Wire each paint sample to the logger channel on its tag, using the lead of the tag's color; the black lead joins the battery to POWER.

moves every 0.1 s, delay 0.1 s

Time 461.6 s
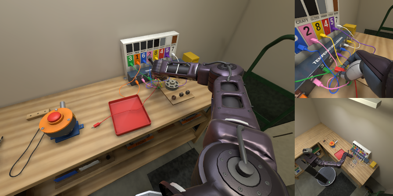C546 R517611404458580543584516552001t514530605i514550605m505538553r491536547l482535543e567556325 E463546

R513522523500508501500
R503527515t502518492
R498525510t505518493i496481491
R497519507t509517493i495481490
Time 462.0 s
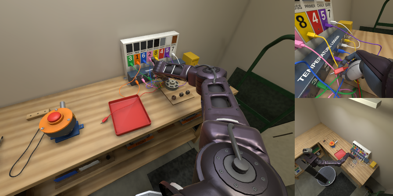C546 R522620413461580546588517544000t509532604i522548605m505538553r491536547l482535543e559561328 E463546

R499510503t505515495i495486494
R500504501t504511496i498490496
Rt502510497i500492497
hold
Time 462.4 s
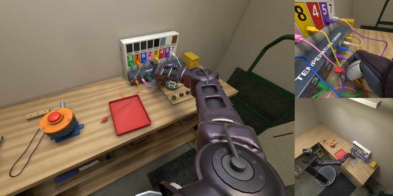C546 R521623415461580547588517544002t511529605i513550605m505538553r491536547l482535543e555564329 E463546

hold
hold
R502502499
R503502498e489499503
R503502498
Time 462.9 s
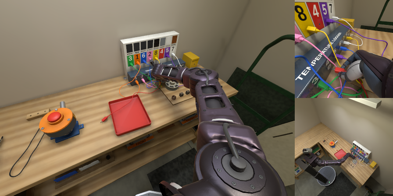C546 R521623415461580547588517544002t512529605i513550605m505538553r491536547l482535543e554564329 E463546

hold
hold
R501501500501506500500
R501501500501511501500
